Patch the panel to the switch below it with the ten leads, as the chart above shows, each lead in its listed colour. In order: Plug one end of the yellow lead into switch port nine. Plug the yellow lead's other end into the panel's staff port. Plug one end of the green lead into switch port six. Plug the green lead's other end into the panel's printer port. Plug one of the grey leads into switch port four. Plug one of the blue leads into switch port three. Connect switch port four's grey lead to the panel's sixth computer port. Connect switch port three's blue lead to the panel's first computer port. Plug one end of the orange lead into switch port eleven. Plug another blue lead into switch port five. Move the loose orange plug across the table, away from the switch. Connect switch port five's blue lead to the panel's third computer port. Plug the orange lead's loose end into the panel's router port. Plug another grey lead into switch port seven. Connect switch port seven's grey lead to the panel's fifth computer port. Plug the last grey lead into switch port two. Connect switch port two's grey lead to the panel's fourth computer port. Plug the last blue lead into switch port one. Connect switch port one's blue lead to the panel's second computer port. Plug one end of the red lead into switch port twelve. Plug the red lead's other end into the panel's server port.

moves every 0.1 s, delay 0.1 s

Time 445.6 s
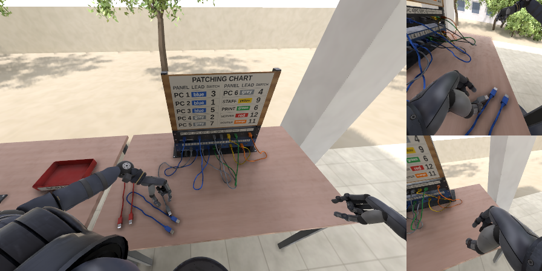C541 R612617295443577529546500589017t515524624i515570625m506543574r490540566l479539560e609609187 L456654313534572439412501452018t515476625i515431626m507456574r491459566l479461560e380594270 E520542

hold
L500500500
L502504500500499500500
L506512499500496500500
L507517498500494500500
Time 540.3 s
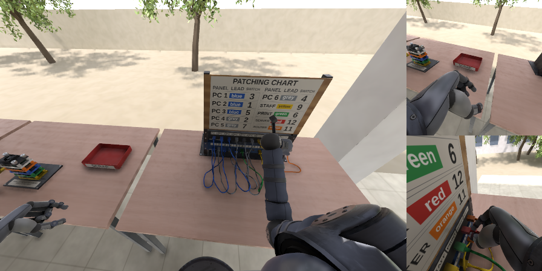C541 R595625377507576564599500489000t513540623i516557625m506545564r490542556l478541551e564631281 L387617288555577533551501414018t515476624i515430625m506457574r490460566l478461560e395607180 E478542

R499501500t503500499i501497498m500500502r500500504 L500501506
R499499496t502487501i500509500m500500506r500498508l501499504
R499495493t501484502i499512501m500499505r500499505l501498507 L500501502
R502487485500496500500t500485502i499512501
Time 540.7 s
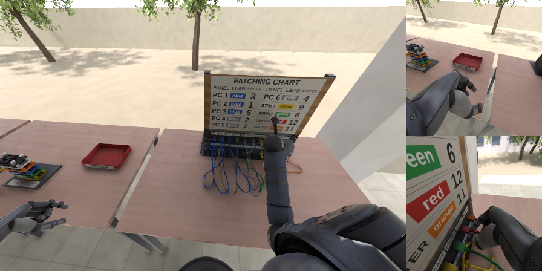C541 R595624373506576565600500491000t515538623i516560625m506545566r490542560l478541553e564631275 L387617288555577533551500414018t515476624i515430625m506457574r490460566l478461560e395606178 E478542

R507481477500492500500t500493500i499507500m500500502r500500502
R512480472500487500500i500501500m500500502l500500502e524500476 L501499500
R516481470500483500500i500499500m500500502r500500502e530498470
R518483469500481500500m500500502e530495466
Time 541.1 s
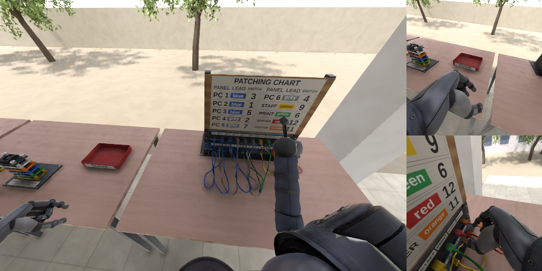C541 R598617365498576566600500503018t515524624i515571625m506544571r490541564l478539559e571632269 L387617288555577533551500414018t515476624i515430625m506457574r490460566l478461560e395606178 E478542

R518485469499481500500m500500502r500499501e528492464 L500500499
R520488469499481500500m500500502r500499501 L499500499
R523491469500481500500m500500502
R525493469500481500500
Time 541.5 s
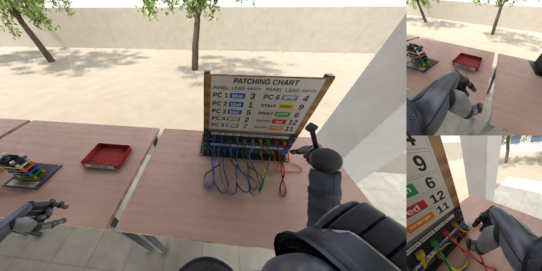C541 R606611351480576562595500531018t515524624i515570625m506544573r490540565l478539560e583629254 L387618288555577533551500414018t515476624i515430625m506457574r490460566l478461560e395606178 E478542

R525494470500481501500
R525494470500481501500
R525494470500481500500
R525495470500481500500
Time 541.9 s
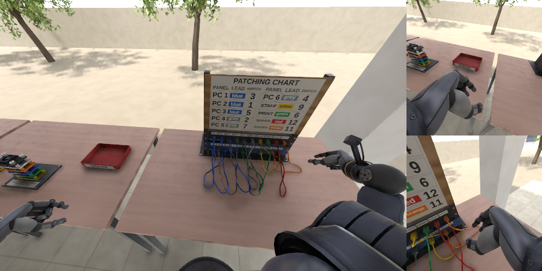C541 R616608338463576553582500557017t515524624i515570625m506544574r490540566l478539560e592622238 L387617288555577533551500414018t515476624i515430625m506457574r490460566l478461560e395606178 E478542

R525495471500482500500
R523494471500487500500
R521495472500493500500
R514497482
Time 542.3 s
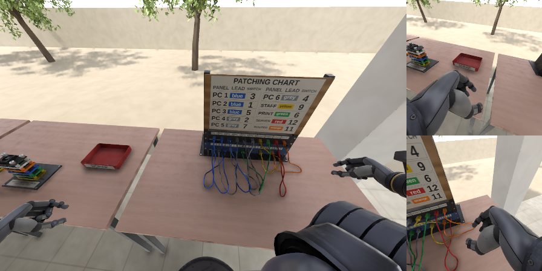C541 R627606324452576543566500575017t515524624i515570625m506544574r490540566l478539560e598615230 L387617288555577533551500414018t515476624i515430625m506457574r490460566l478461560e395606178 E478542

R505499493
hold
hold
hold
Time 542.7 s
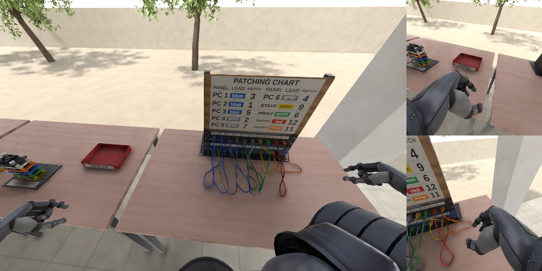C541 R631605319451576542564500577017t515524624i515570625m506544574r490540566l478539560e599614228 L387617288555577533551500414018t515476624i515430625m506457574r490460566l478461560e395606178 E478542

hold
hold
hold
hold
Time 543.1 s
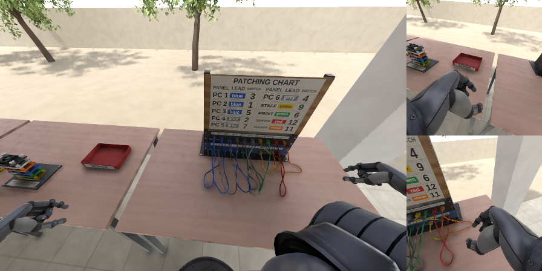C541 R630605319451576542564500577017t515524624i515570625m506544574r490540566l478539560e599614228 L387617288555577533551500414018t515476624i515430625m506457574r490460566l478461560e395606178 E478542

hold
hold
hold
hold
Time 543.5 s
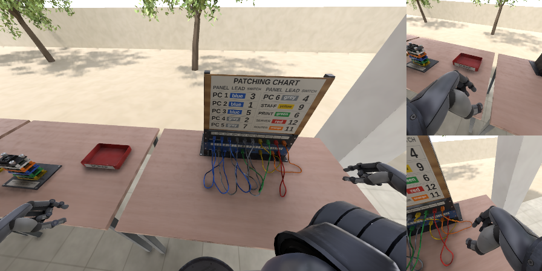C541 R630605319451577542564500577017t515524624i515570625m506544574r490540566l478539560e599614228 L387617288555577533551500414018t515476624i515430625m506457574r490460566l478461560e395606178 E478542

done
